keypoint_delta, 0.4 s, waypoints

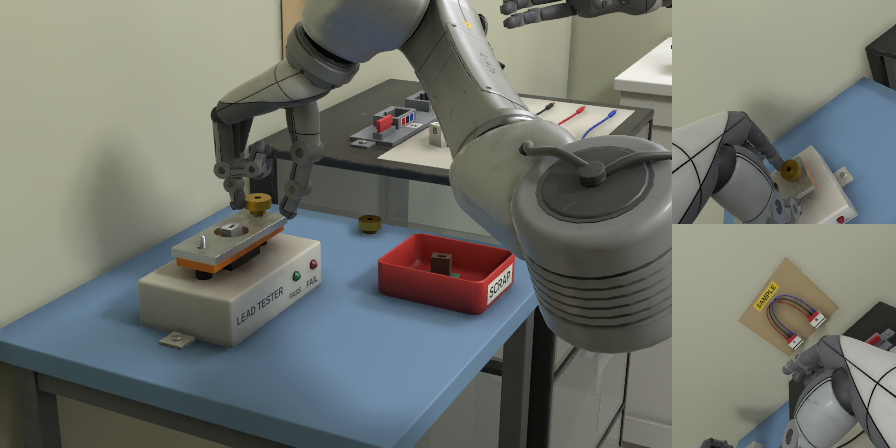R 249 212 1299, -67 11 -73, -72 14 68, 104, tips 9 -10 133, 25 112 135, 7 113 135, -11 113 131. L -64 346 986, -1 100 0, 88 1 -48, 19, tips 15 -30 134, 14 -84 137, 7 -47 80, -11 -43 71. Camera 443, 0 35 94, 100 1 0

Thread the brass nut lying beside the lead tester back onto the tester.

R500500501 L510500524498500502506501498t500503500i503516497m500500499r500500499
